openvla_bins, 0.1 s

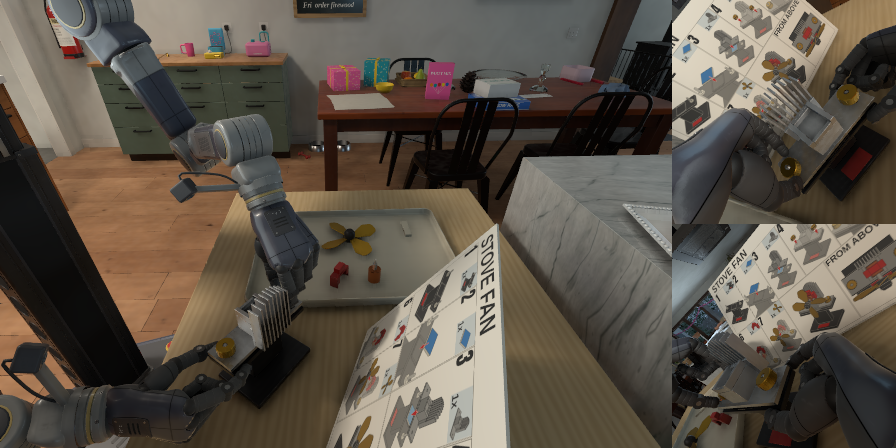R -149 186 466, 57 -31 76, 82 32 -48, 29, tips 14 17 124, 14 78 125, 6 45 63, -10 43 56, -22 41 51. L -81 106 529, 0 83 56, -58 -46 68, 16, tips 17 -25 124, 15 -68 125, 7 -44 68, -10 -41 60, -21 -40 54. Base. Camera 497, -1 -83 -56

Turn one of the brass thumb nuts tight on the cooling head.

128 128 128 128 128 128 37 128 128 128 128 128 128 128 128 128 128 128 128 128 128 128 128 128 128 128 100 109 45 128 128 128 128 128 128 128 128 128 128 128 129 128 128 129 128 128 128
